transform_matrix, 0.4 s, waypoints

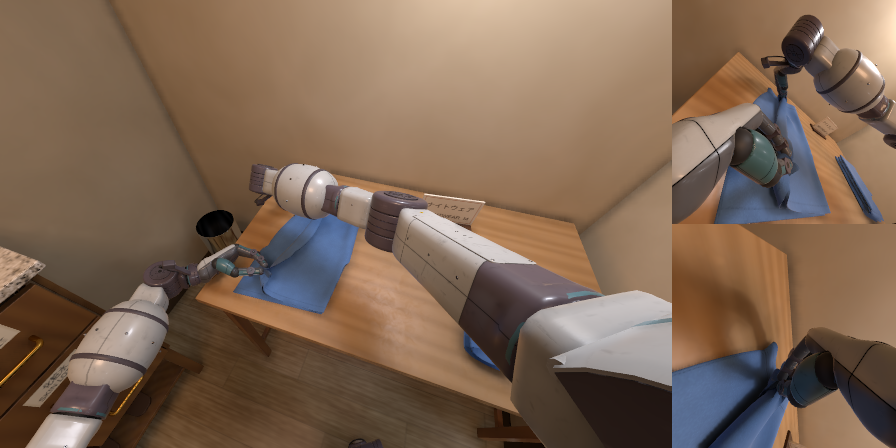R 832 -154 57, -34 -69 -64, 92 -39 -7, 0, tips 22 55 150, 29 74 154, 7 66 152. L 586 97 60, -50 -84 -20, -86 49 10, 0, tips 23 -52 150, 30 -71 154, 6 -72 153. Base. Head -16 50. Camera 159 -21 712, 62 -18 -76, -27 -96 0
right matrix: 0.204 0.918 -0.342 0.832 0.609 -0.392 -0.690 -0.154 -0.767 -0.068 -0.638 0.057; gripper: 0.000; thumb: 0.022 0.055 0.150; index: 0.029 0.074 0.154; middle: 0.007 0.066 0.152
left matrix: -0.012 -0.865 -0.502 0.586 -0.229 0.491 -0.840 0.097 0.973 0.105 -0.204 0.060; gripper: 0.000; thumb: 0.023 -0.052 0.150; index: 0.030 -0.071 0.154; middle: 0.006 -0.072 0.153
base: 0.000 0.000 0.000
head: -0.277 0.864

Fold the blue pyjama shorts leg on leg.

right matrix: 0.204 0.918 -0.339 0.837 0.609 -0.391 -0.691 -0.146 -0.767 -0.065 -0.639 0.049; thumb: 0.025 0.080 0.139; index: 0.029 0.052 0.146; middle: 0.007 0.062 0.149
left matrix: -0.002 -0.864 -0.504 0.592 -0.224 0.491 -0.842 0.110 0.975 0.111 -0.194 0.051; thumb: 0.025 -0.075 0.140; index: 0.029 -0.052 0.146; middle: 0.006 -0.064 0.149
base: 0.000 0.000 0.001
